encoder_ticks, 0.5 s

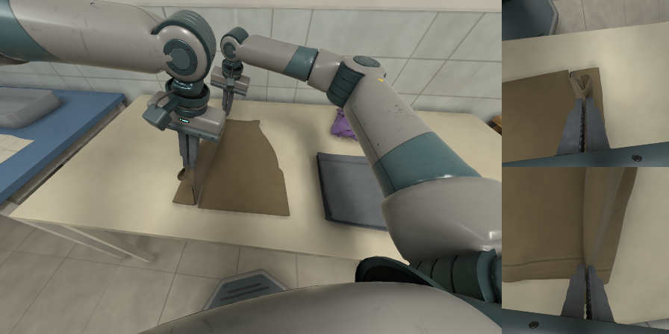R joints 93 19 -85 74 85 -79 76, 772 -48 912, 25 19 -95, 32 91 26, 4. L joints 113 19 -92 122 110 -99 83, 440 76 982, 8 25 -96, 32 91 27, 4. Torso joints 583. Base. Head -12 50. Camera 131 -18 1304, 63 -13 -77, -21 -98 0
3106,2267,1081,2891,3018,1148,2912,4,3335,2262,1004,3441,3295,925,2990,4,583,0,0,2048,1911,2616

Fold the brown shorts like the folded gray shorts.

3106,2263,1080,2887,3017,1147,2912,1,3334,2267,1004,3443,3293,925,2988,0,583,-21,-59,2048,1910,2616
